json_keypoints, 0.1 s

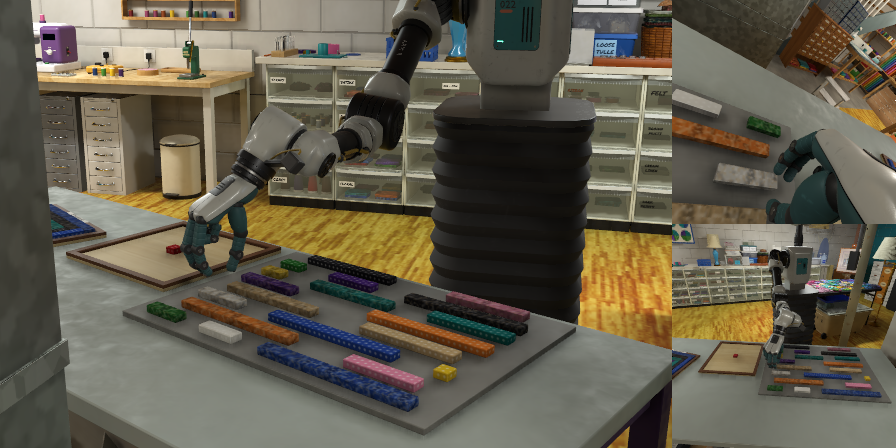R 630 -411 898, 2 -1 -100, 68 -73 3, 27, tips 15 26 125, 24 67 125, 7 68 125, -10 40 66, -21 39 60. Base. Camera 1794 80 1316, -93 -24 -27, -25 97 0
{"arm": {"points": [627.4, -409.0, 1017.5, 614.4, -393.5, 897.0, 646.0, -427.6, 898.2], "thumb": [15.1, 26.1, 124.6], "index": [24.1, 67.4, 125.1], "middle": [6.6, 67.8, 125.4], "ring": [-10.2, 39.9, 66.2], "little": [-21.2, 38.7, 59.9]}, "base": [0.0, 0.0, 0.000]}

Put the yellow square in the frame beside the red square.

{"arm": {"points": [631.1, -405.4, 1016.7, 617.6, -390.4, 896.2, 649.1, -424.5, 897.3], "thumb": [15.1, 26.2, 124.6], "middle": [6.6, 67.9, 125.3], "ring": [-10.3, 39.9, 66.1], "little": [-20.9, 38.6, 59.9]}, "base": [22.1, 20.2, 0.082]}
